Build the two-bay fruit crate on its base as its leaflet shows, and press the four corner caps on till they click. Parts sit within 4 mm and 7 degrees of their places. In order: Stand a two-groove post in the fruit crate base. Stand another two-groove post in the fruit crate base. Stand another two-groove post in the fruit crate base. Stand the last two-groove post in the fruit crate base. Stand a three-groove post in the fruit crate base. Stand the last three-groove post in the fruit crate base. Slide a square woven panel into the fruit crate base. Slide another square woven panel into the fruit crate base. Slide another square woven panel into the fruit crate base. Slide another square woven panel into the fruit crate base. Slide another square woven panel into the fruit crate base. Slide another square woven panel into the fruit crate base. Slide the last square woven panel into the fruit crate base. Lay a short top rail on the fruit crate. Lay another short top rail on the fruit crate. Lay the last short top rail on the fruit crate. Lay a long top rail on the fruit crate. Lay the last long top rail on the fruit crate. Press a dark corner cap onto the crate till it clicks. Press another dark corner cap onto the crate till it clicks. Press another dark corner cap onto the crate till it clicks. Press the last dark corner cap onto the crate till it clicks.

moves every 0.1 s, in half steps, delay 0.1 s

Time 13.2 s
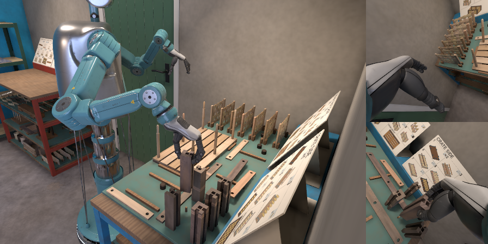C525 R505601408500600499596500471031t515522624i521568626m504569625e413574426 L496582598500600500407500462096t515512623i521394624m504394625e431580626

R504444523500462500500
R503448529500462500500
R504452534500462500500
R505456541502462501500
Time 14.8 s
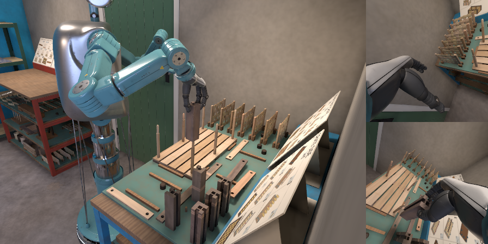C525 R511576447500600500569500572031t515522624i521568626m504569625e432559418 L496582598500600500407500462096t515512623i521394624m504394625e431580626

R506512544500482500500
R504518527
R500514512
hold
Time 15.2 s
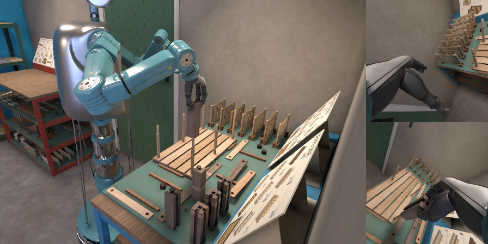C525 R512578455500600500561501579031t515522624i521568626m504569625e436557418 L496582598500600500407500462096t515512623i521394624m504394625e431580626

hold
hold
R502500501501498498500
R502502501
R502506501
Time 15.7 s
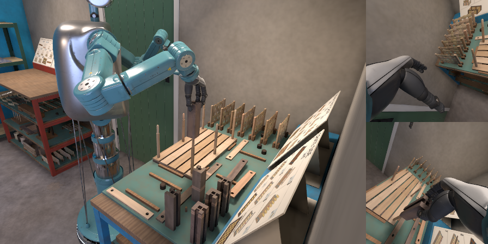C525 R512579456500600500561500580031t515522624i521568626m504569625e436557418 L496582598500600500407500462096t515512623i521394624m504394625e431580626

R502510501498500499500
R500516500e495494497
R500520500e492498498
R500526500
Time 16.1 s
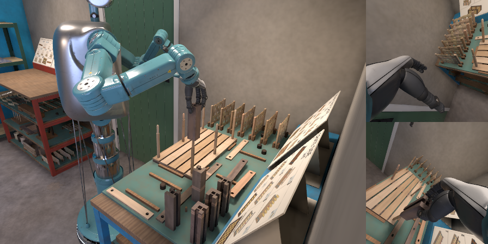C525 R512581456501600499561500580031t515522624i521568626m504569625e435557418 L496582598500600500407500462096t515512623i521394624m504394625e431580626

R500530500
R500532500
R500532500
R500530500
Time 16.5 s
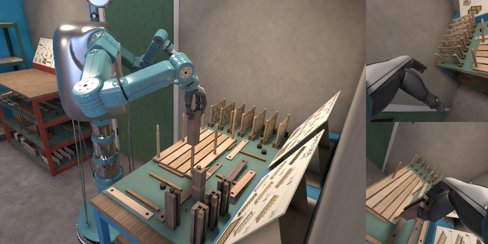C525 R512588456501600499561500580031t515522624i521568626m504569625e434558418 L496582598500600500407500462096t515512623i521394624m504394625e431580626

R500532500
R500542500
R500556500
R500574500
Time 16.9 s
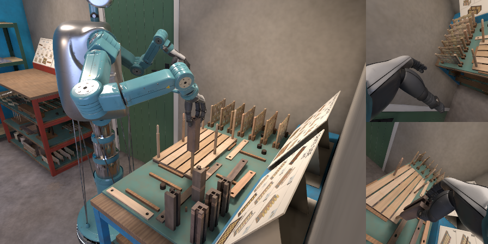C525 R512596456501600499561500580031t515522624i521568626m504569625e432560418 L496582598500600500407500462096t515512623i521394624m504394625e431580626

R500586500e491514504
R500590500e493514505
R500584500e498516508
R499566502e501514507
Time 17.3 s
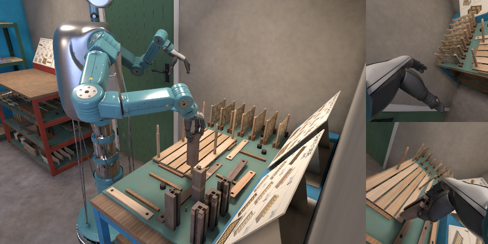C525 R512611456500600499561500580031t515522624i521568626m504569625e431564419 L496582598500600500407500462096t515512623i521394624m504394625e431580626

R499548502e502512505
R500528500
R500516500
hold
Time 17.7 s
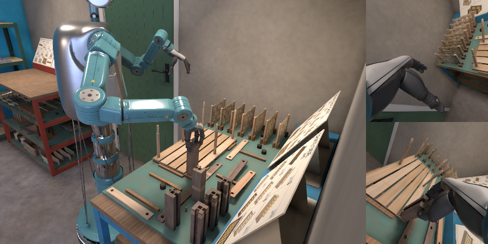C525 R512622456501600499560500580031t515522624i521568626m504569625e431566421 L496582598500600500407500462096t515512623i521394624m504394625e431580626

hold
R500500500
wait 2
Rt500506499i500495499m500498499
Rt500499500i500499500m500499500
Ri500501500m500501500
Rt500499500i500502500m500502500
Rt500499500i500503500m500503500
Rt500498500i500503500m500503500
Rt500494500i500507500m500506500
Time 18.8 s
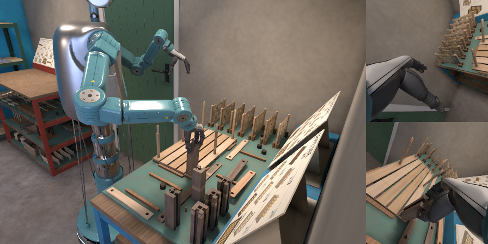C525 R512623456501600499561500580035t515520624i521570626m504571625e431566421 L496582598500600500407500462096t515512623i521394624m504394625e431580626

Rt500496500
Rt500498500
hold
R500490500t500499500i500502500m500503500
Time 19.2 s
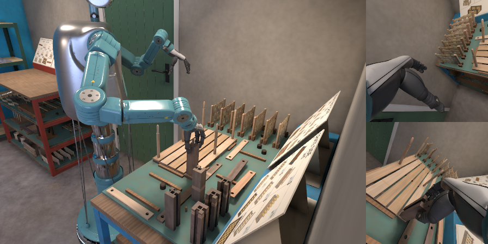C525 R512623456501600499561500580046t515516624i521577626m504577625e431566421 L496582598500600500407500462096t515512623i521394624m504394625e431580626

R500470500
R500446500500504500500
R499428497500508500500t500499500
R500430491500518500500
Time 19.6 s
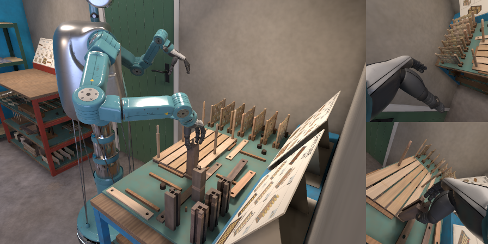C525 R512617456501600500561500579049t515515624i521579626m504580626e430565420 L496582598500600500407500462096t515512623i521394624m504394625e431580626

R503448486500530500500
R504468480502538501500
R504480472502540501500
R504488468500540500500
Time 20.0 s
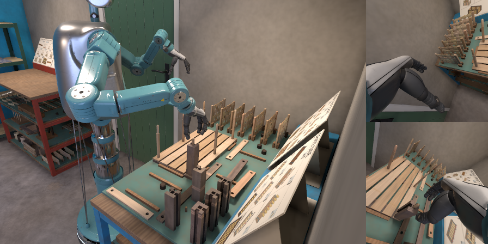C525 R513606453501600500575500566050t515514624i521579626m504580626e427564420 L496582598500600500407500462096t515512623i521394624m504394625e431580626

R504494468500540500500
R505498466500540500500
R505502466500540500500
R505506466500540500500
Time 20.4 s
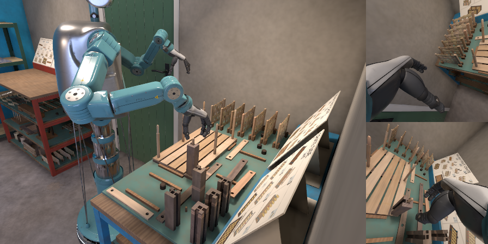C525 R513604447500600500589500545050t515514624i521579626m504580626e423566420 L496582598500600500407500462096t515512623i521394624m504394625e431580626

R507508467500540500500e489504503
R507510467500540500500
R504512468500540500500
R504512468500542500500
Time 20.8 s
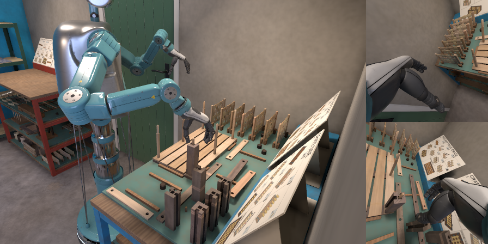C525 R515606440500600500599500514050t515514624i521579626m504580626e421567421 L496582598500600500407500462096t515512623i521394624m504394625e431580626

R504512468499542502500
R506514469498540499500
R506516469498540499500
R503516470500540500500
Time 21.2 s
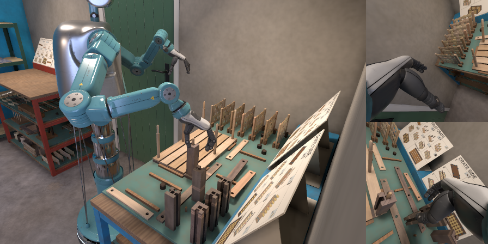C525 R515608433500600500599500484050t515514624i521579626m504580626e420570423 L496582598500600500407500462096t515512623i521394624m504394625e431580626

R503516470500540500500
R505518471500540500500
R505522473500540500500
R504526477500534500500
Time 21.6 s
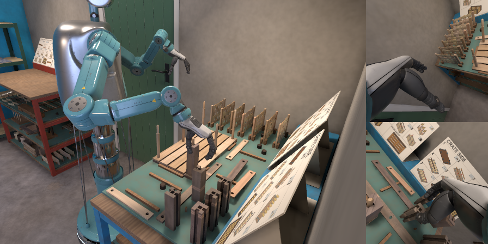C525 R516612427500600501590500456050t515514624i521579626m504580626e422574425 L496582598500600500407500462096t515512623i521394624m504394625e431580626

R502530483500524500500e509510505
R501526489500514500500
R501514494
R501504498500502500500
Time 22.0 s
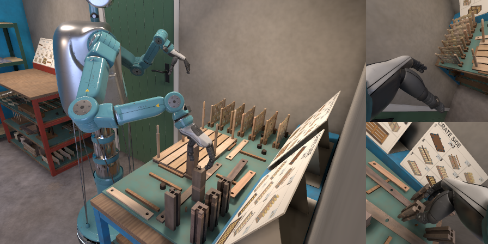C525 R517617423500600501580500440050t515514624i521579626m504580626e424577427 L496582598500600500407500462096t515512623i521394624m504394625e431580626

hold
hold
R498512499497500501500
R498524499
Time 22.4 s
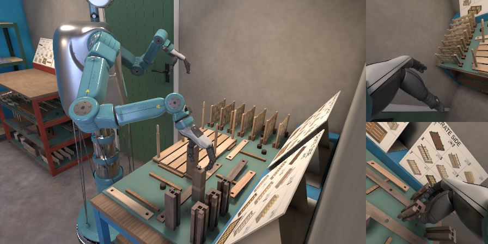C525 R517618422500600501580500439050t515514624i521579626m504580626e424577427 L496582598500600500407500462096t515512623i521394624m504394625e431580626

R499532497
R501534498t500502500i500498500m500497500
R501530498t500504500i500497500m500498500
R500526500t500502500i500498500m500498500
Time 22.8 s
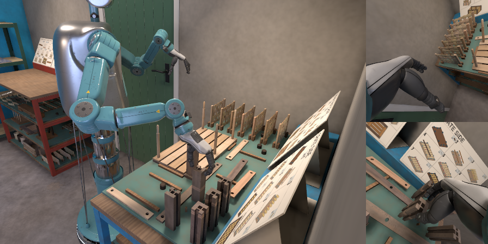C525 R517624422500600500580500439049t515515624i521579626m504579626e424579428 L496582598500600500407500462096t515512623i521394624m504394625e431580626

R500518500
R500510500
R500504500
hold
